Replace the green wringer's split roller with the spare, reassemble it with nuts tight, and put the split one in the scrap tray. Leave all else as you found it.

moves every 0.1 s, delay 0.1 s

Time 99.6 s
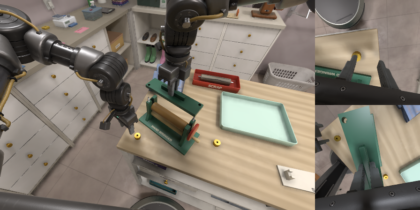C549 R516587341500600501565500576013e570501311 L470629328500600500423500564047e417533334

R500499498
hold
hold
R499504500
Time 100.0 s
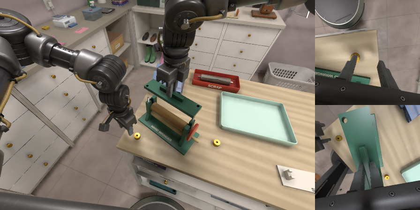C549 R515587340499600500565500576013e569501311 L469630328500600500424500564047e415535334

R499512500500500499500
R500523500
R500527501
R500524500
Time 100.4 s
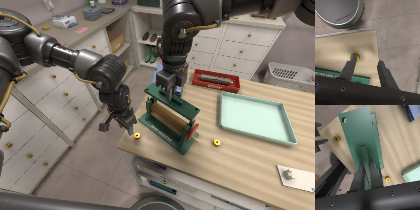C549 R515594340500600500565499576013e568504313 L469630328500600500424500565047e415535334

R500517499
R500513499
R500513499
R500514500
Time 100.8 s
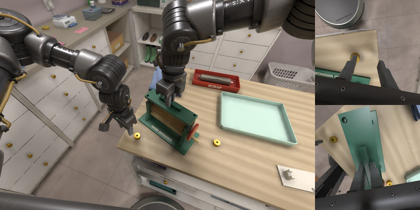C549 R515602340500600500565500576013e568510316 L469630328500600500424500565047e415535334

R500514500
R500510499
R500504499
R500500499
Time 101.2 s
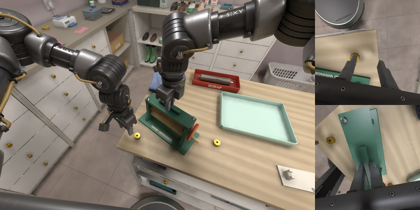C549 R515607340500600500565500576013e568514318 L469630328500600500424500565047e415535334

R500500499500500500500
hold
hold
R500499500
hold
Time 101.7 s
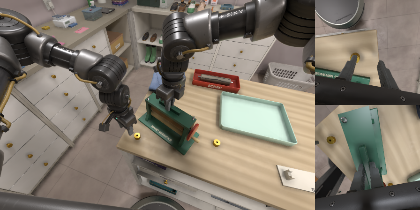C549 R515607340500600500565500576013e568514318 L469630328500600500424500565047e415535334

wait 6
R500498500500500500518
R500500500
hold
hold
hold
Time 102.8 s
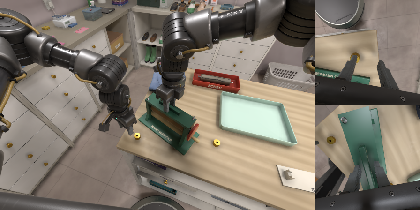C549 R515607340500600500565500576031e568514318 L469630328500600500424500565047e415535334

R500496499 L503500500500499500500
R500490500500500500516 L507499499
R502479499500499500500 L514499498
R506469498500498500500 L522499497
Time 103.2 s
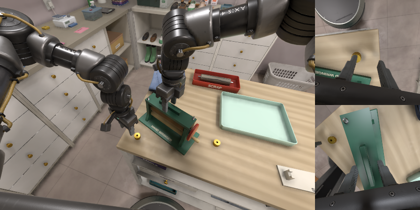C549 R515604340500600500565500576047e568513317 L471630328500600500423500564047e417535334

R515471494500492500500 L523500497500499500500
R527481489500485500500 L518500498
R539493484500477500500 L510500499
R547500481500471500500
